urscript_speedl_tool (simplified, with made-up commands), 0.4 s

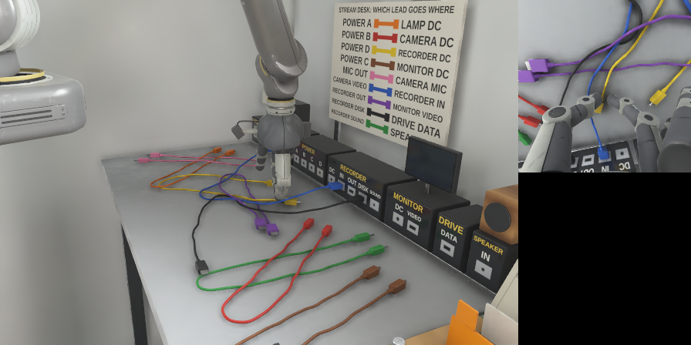R 44 373 928, 0 100 2, -10 -2 99, 7, tips 0 -16 176, 30 124 157, 0 14 178, -30 122 159. Base. Camera 1267, 0 34 94, 100 0 0

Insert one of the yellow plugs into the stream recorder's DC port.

speedl(in_tool([-0.004, -0.006, 0.030, 0.00, 0.00, -0.01]), a=5)
rq_move(227)
set_thumb([0.000, -0.014, 0.000])
set_index([0.000, 0.000, 0.000])
set_middle([0.000, 0.013, 0.000])
set_ring([0.000, 0.000, 0.000])
set_base([0.000, 0.000, 0.000])
